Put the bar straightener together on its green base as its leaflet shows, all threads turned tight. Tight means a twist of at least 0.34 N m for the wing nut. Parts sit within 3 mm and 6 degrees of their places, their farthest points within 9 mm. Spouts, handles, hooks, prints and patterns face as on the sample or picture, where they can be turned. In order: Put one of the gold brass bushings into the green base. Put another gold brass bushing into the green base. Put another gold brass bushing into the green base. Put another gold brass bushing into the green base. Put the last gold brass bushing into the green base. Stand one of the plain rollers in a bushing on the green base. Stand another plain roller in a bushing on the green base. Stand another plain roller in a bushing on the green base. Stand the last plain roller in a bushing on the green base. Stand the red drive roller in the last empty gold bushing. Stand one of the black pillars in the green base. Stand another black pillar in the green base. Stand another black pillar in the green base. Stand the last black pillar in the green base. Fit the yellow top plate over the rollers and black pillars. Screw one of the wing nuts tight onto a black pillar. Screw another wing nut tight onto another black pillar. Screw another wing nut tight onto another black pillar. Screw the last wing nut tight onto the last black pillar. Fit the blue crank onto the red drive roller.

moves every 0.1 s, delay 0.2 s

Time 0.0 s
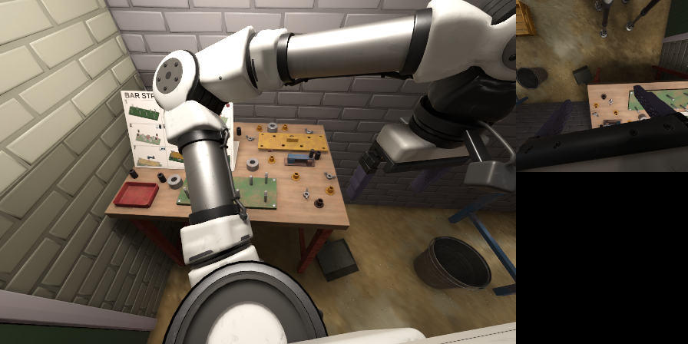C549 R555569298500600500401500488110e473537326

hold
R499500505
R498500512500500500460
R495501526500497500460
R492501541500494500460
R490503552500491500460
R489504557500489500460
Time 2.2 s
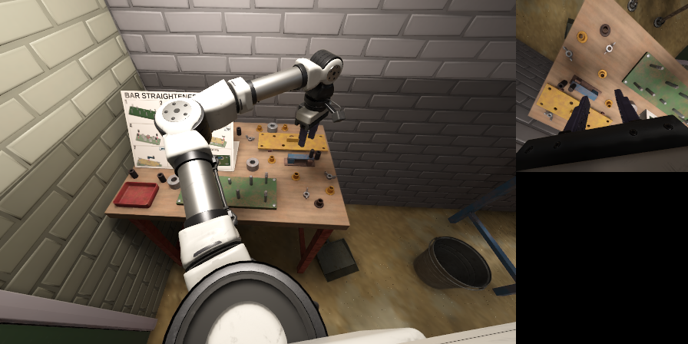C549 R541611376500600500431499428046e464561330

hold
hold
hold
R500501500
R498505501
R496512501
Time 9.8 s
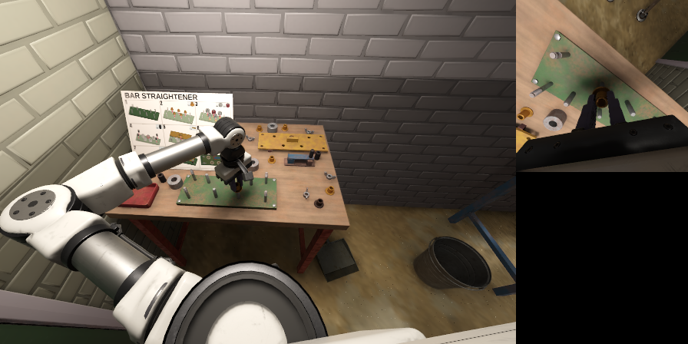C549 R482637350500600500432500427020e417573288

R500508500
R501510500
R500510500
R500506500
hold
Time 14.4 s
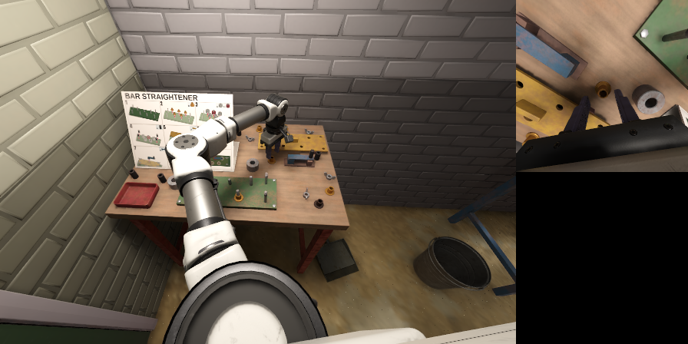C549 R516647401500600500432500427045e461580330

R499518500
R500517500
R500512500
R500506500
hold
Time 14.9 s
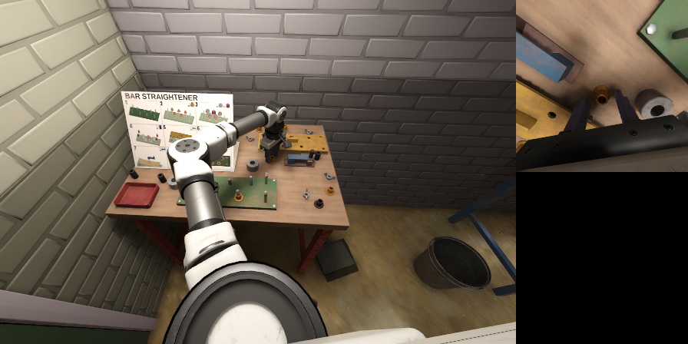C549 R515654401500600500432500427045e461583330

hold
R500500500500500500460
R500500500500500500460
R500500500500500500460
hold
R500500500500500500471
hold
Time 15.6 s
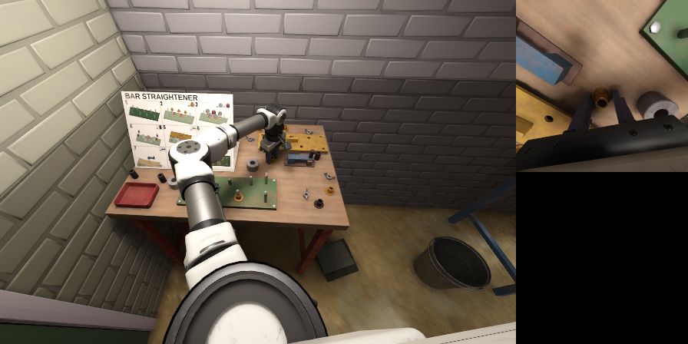C549 R515655401500600500432500427029e461584330

hold
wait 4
R500493500
R499485500
R497471498
R494460494
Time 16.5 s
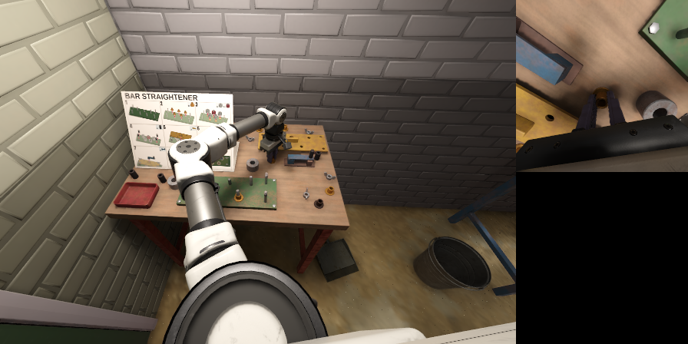C549 R515654400500600500432500427020e461583330

R486455487e480480490
R478457480
R470466473
R465474468
R462483465
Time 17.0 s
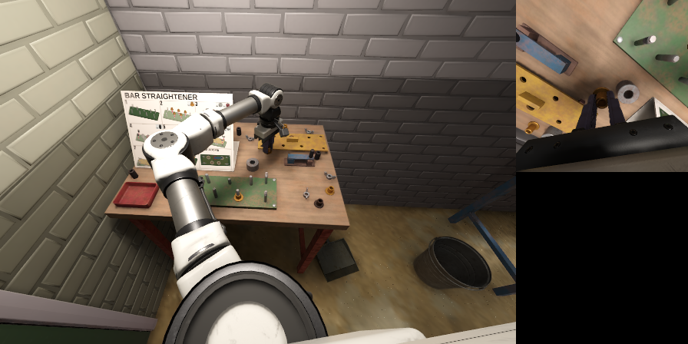C549 R509634395500600500432501427020e453574326

R460489464
R460495463
R459498462
R459500462
R459502463
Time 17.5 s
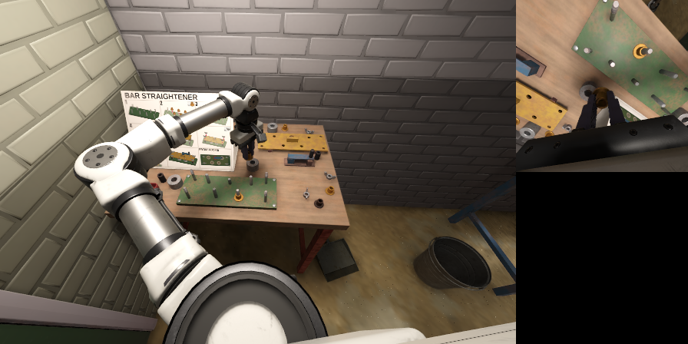C549 R489627377500600500432501427020e432569310

R460505463
R460508463
R463512466500500501500
R468516471
R480517481e490513475
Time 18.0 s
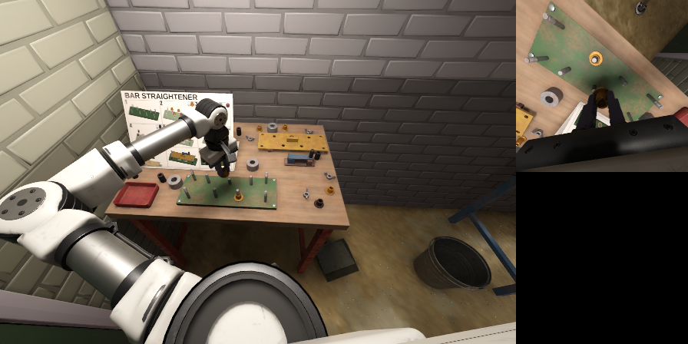C549 R467630356500600500432500427020e414570282

R490515491e496511489
R497509497
hold
hold
hold
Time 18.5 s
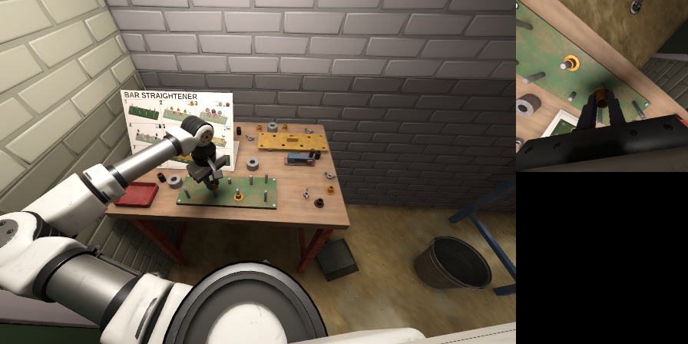C549 R461635351500600500432500427020e412573275

R500504500
R500508500500500499500
R500510500
R500509500
R500511500
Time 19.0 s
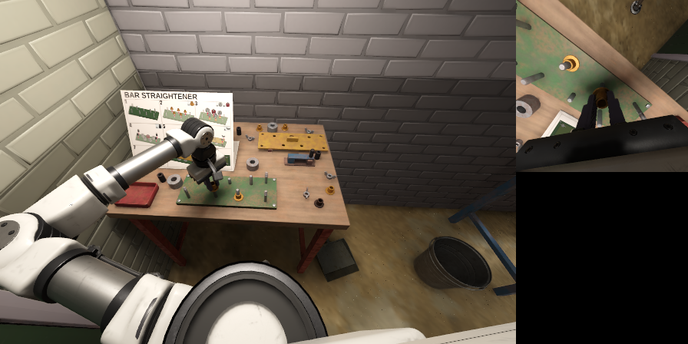C549 R461637351500600500432500427020e411574275

R500511500
R500508500
hold
hold
hold
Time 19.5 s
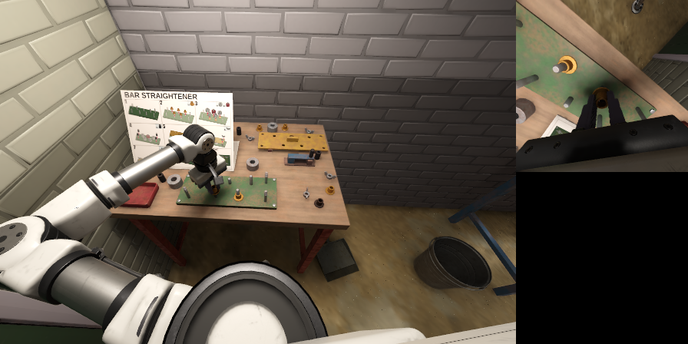C549 R461642351500600500432500427020e411576275

R500504500
R500510500
R500517500
R500519500
R500517500
R500511500
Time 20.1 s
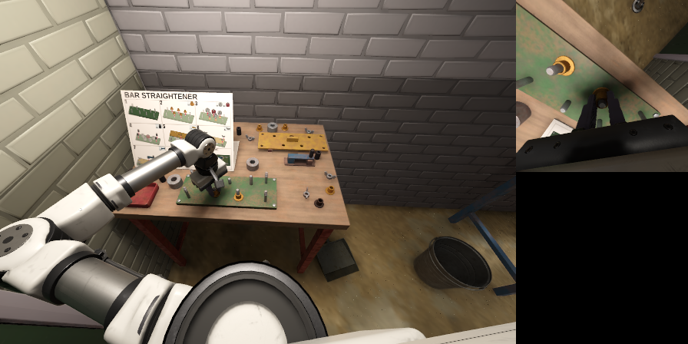C549 R461647351500600500432501427020e412578275

R500505500
hold
hold
R500501500500500500511
hold
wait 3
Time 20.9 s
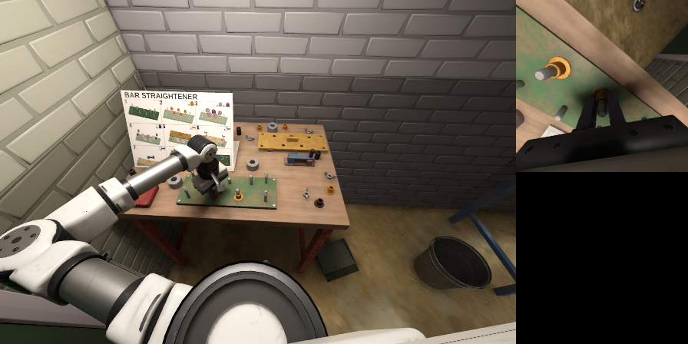C549 R461651351500600500432500427020e412580276

hold
R500496500
R500489500
R500478500
R500467500
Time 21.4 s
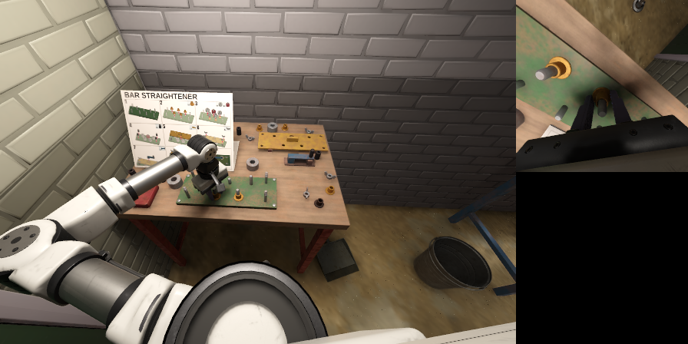C549 R461650351500600500432500427031e412580276

R507463501500500500515
R519469501
R535478502e509492523
R547485503
R555490504
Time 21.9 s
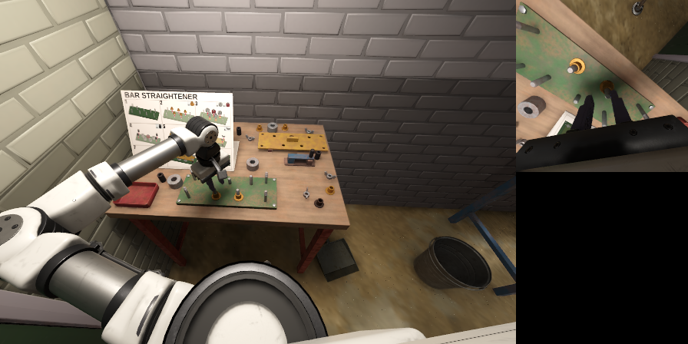C549 R468634351500600500432500427031e413572279

R557493504
R558495504
R558497504
R558498504
R558499504
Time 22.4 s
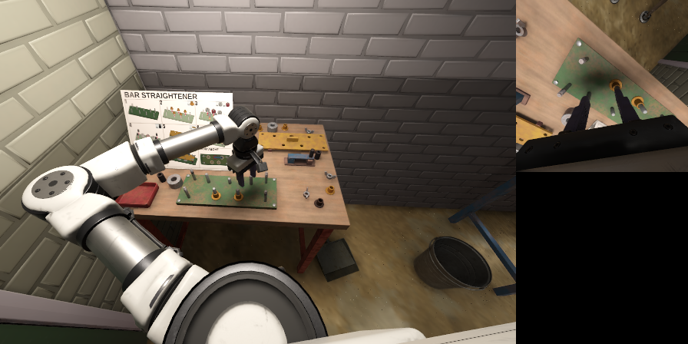C549 R494630353500600500432500427046e421570296

R558500504
R558501504e539503538
R557501504e543503536
R558502504e544503533
R558504504
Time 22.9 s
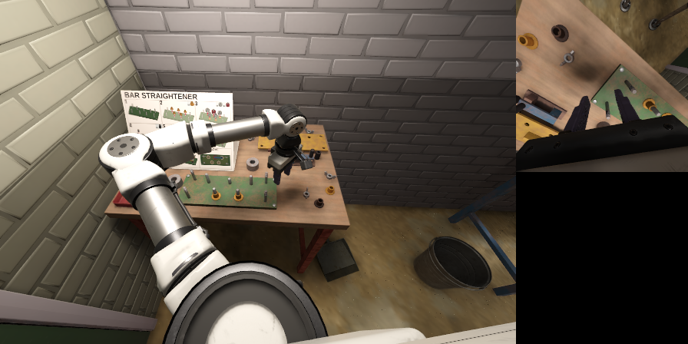C549 R524630355500600500432500427046e439569316

R557506504
R556510504
R556513504
R553518504
R546525503
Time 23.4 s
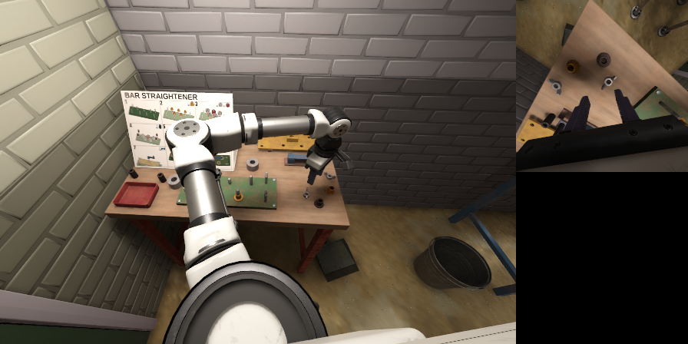C549 R553634357500600500432500427046e464571331

R533527503
R518524502
R506515501
R501507500
hold
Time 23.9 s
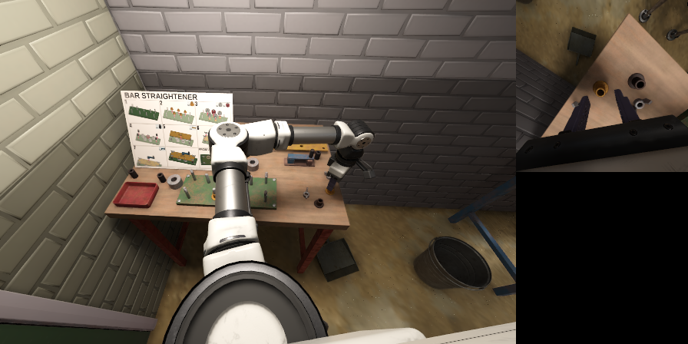C549 R570645358500600500432500427046e483577337

hold
hold
R500503501
R501508502
R501515502
R500518501
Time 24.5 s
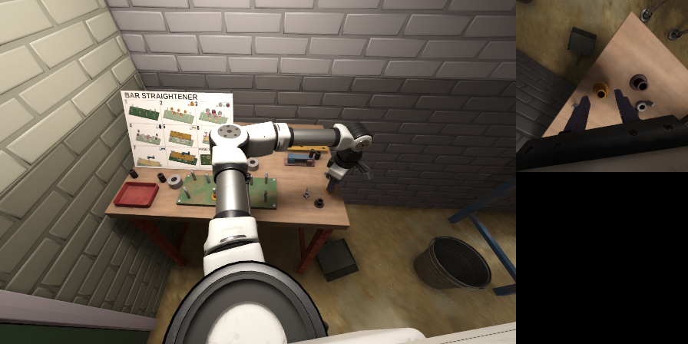C549 R571647359500600500432500427046e483578337

R500516501
R500511500
R500506500
hold
hold
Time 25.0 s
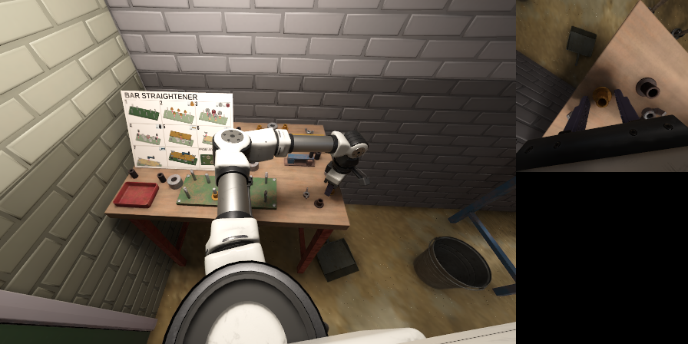C549 R571654359500600500432500427046e484581337

R500499500500500500460
R500499500500500500460
R500500500500500500460
R500500500500500500460
R500500500500500500472
hold
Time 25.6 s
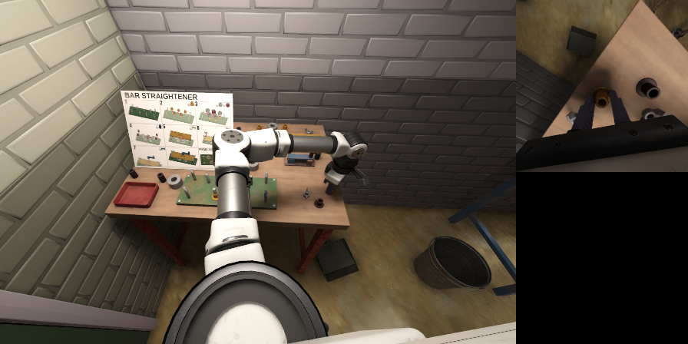C549 R571654359500600500432500427022e484582337

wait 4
R500493500
R499484500
R496470501
R490459501e488483499
R479454502
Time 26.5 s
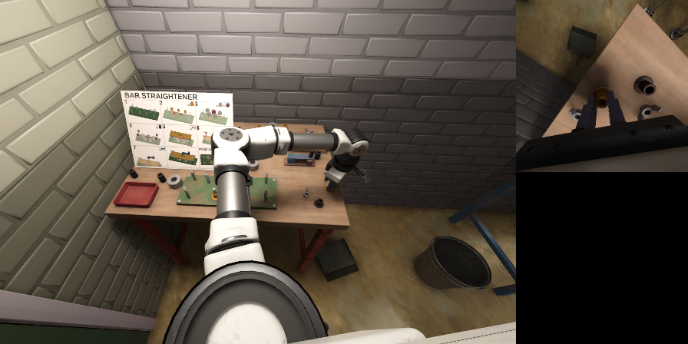C549 R570648359500600500432500427020e483579337

R468458501
R457467503
R451475504
R447483504
R445490504
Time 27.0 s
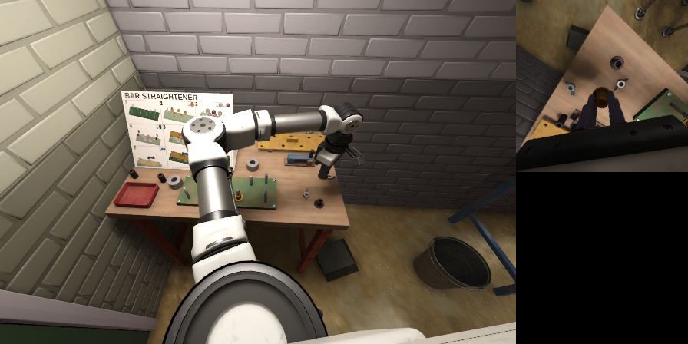C549 R556631360501600501432501427020e471571334

R444495504
R443498504
R443500504
R444502505
R444504504
